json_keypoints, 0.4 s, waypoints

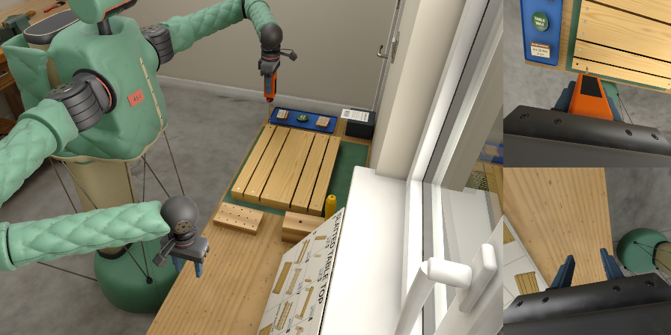R 545 -498 132, 0 0 -100, -100 -1 0, 48. L 527 308 249, 2 0 -100, 0 -100 0, 42. Base. Camera 904 -1048 1009, -24 73 -64, 95 32 0
{"right": {"points": [544.7, -497.9, 252.3, 578.9, -497.8, 132.4, 511.4, -498.3, 132.1]}, "left": {"points": [524.6, 308.4, 369.0, 526.9, 277.2, 249.1, 527.1, 339.1, 249.0]}, "base": [0.0, 0.0, 0.000]}

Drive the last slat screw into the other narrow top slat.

{"right": {"points": [545.2, -497.7, 251.9, 579.4, -497.6, 132.1, 511.8, -498.2, 131.8]}, "left": {"points": [518.4, 344.9, 356.6, 520.5, 319.1, 236.5, 520.7, 371.2, 236.6]}}
